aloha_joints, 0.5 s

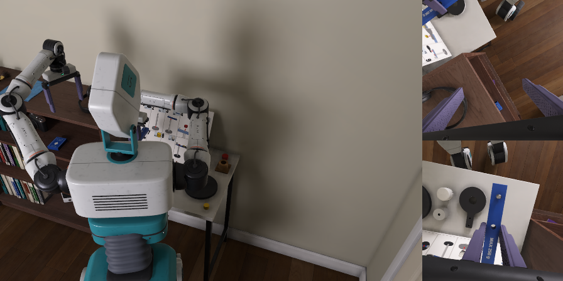R joints 104 9 -91 82 -76 92 -85, 454 15 917, 0 1 -100, 36 93 1, 28. L joints 126 35 -105 60 -68 110 -110, 530 300 1088, 0 0 -100, -71 70 0, 128. Torso joints 259. Base. Camera -838 -190 1929, 78 -9 -61, -9 -100 4
[2.199, 0.605, -1.829, 1.039, -1.182, 1.921, -1.913, 1.00, 1.816, 0.153, -1.595, 1.437, -1.332, 1.609, -1.487, 0.22, 0.259, 0.000, 0.000, 0.000]

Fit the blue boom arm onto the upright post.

[2.200, 0.606, -1.829, 1.041, -1.182, 1.921, -1.913, 1.00, 1.967, 0.444, -1.538, 1.687, -1.191, 1.727, -1.019, 0.00, 0.259, 0.000, 0.000, 0.000]
